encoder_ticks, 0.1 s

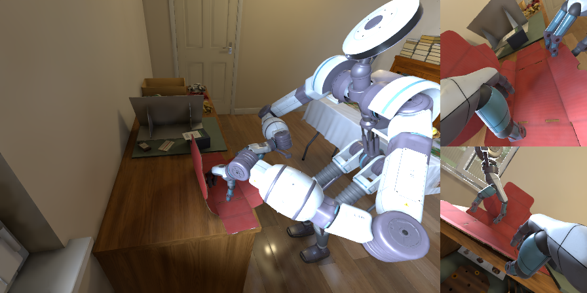R joints 56 42 -67 135 -29 -78 74, 595 -47 38, 58 4 -81, 81 5 58, 40, tips 21 28 153, 29 88 155, 5 88 154. L joints 85 45 -60 101 74 -60 -18, 750 108 53, 7 2 -100, -44 90 -2, 85, tips 22 -5 153, 29 -111 154, 5 -110 154. Torso joints 400. Base. Camera 926 737 726, -21 -80 -56, -97 23 4
2684,2524,1288,3585,1720,1155,2888,40,21,28,153,29,88,155,5,88,154,3019,2555,1360,3201,2888,1363,1844,85,22,-5,153,29,-111,154,5,-110,154,400,0,0,2048

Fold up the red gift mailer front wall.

2682,2523,1287,3584,1719,1156,2889,40,21,27,153,29,88,155,5,88,154,3025,2522,1345,3147,2953,1365,1682,84,22,-5,153,29,-111,154,6,-110,154,401,0,0,2048
